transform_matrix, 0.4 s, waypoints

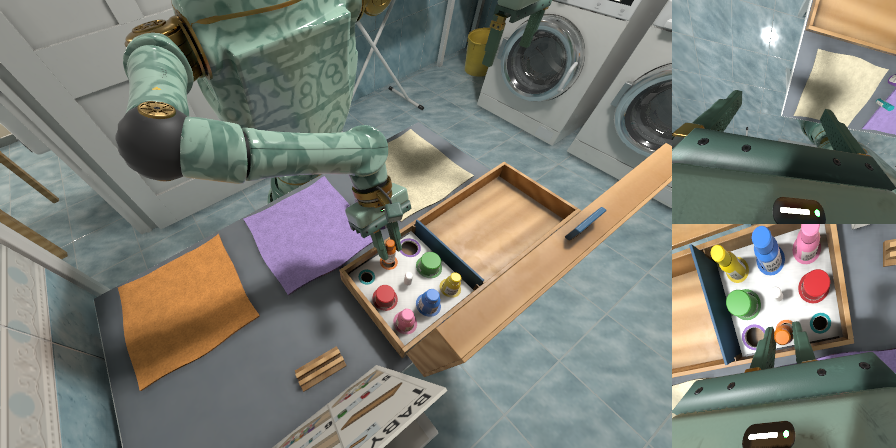R 541 -58 887, 41 0 -91, -1 -100 0, 24. L 387 386 1072, 0 0 -100, 0 -100 0, 110. Base. Camera 771 -288 1422, -52 27 -81, 56 83 -8
right matrix: 0.911 -0.007 0.412 0.541 -0.007 -1.000 -0.001 -0.058 0.412 -0.002 -0.911 0.887; gripper: 0.024
left matrix: 1.000 0.001 -0.003 0.387 0.001 -1.000 0.001 0.386 -0.003 -0.001 -1.000 1.072; gripper: 0.110
base: 0.000 0.000 0.000

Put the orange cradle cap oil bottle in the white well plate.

right matrix: 0.911 -0.005 0.413 0.542 -0.006 -1.000 0.000 -0.057 0.413 -0.003 -0.911 0.884; gripper: 0.000
left matrix: 1.000 0.001 -0.003 0.387 0.001 -1.000 0.000 0.386 -0.003 0.000 -1.000 1.072
